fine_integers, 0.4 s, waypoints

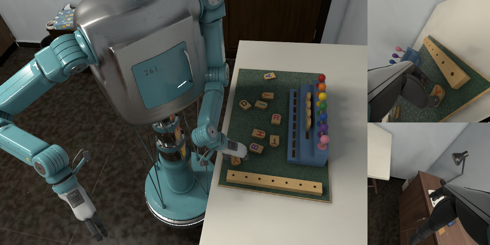R 367 -406 237, 0 0 -100, 100 0 0, 96, tips 15 -12 123, 21 106 124, 4 106 125. L 352 121 49, -20 16 -97, -64 -77 0, 24, tips 16 -20 124, 15 -74 126, 6 -43 74. Camera 861 -284 1086, -58 25 -77, 52 84 -12
36651,-40591,23695,22202,22223,-6,9600,1500,-1200,12308,2122,10562,12426,403,10631,12533,35163,12137,4879,-28517,10260,3708,2354,1554,-2020,12409,1498,-7414,12563,613,-4333,7399

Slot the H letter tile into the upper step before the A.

36653,-40593,23683,22198,22232,-5,9600,1500,-1198,12308,2123,10560,12426,403,10630,12534,35190,12179,4192,-28451,10363,3823,2609,1454,-1720,12409,1498,-7614,12563,575,-4359,7332
